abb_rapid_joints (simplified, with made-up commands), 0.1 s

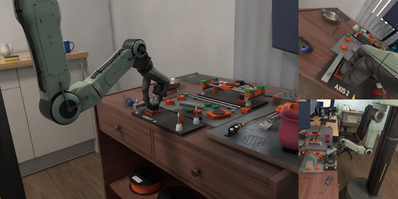R joints -12 -4 123 0 -87 9, 497 116 62, -9 7 -99, 99 9 -8, 22, tips 21 27 149, 21 82 150, 8 54 76, -13 52 68. Torso joints 605. Base. Camera -92 -809 412, 50 81 -30, 84 -54 -6
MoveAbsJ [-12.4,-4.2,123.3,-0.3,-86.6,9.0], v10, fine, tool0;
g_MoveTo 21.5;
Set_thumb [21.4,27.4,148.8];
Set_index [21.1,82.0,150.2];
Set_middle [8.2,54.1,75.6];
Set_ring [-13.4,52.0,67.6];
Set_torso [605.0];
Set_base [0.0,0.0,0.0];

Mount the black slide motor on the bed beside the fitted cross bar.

MoveAbsJ [-11.9,-4.0,122.9,0.1,-86.6,8.7], v30, fine, tool0;
g_MoveTo 6.1;
Set_thumb [23.8,56.5,140.7];
Set_index [24.8,54.3,141.6];
Set_middle [8.3,53.7,75.8];
Set_ring [-13.4,52.1,67.6];
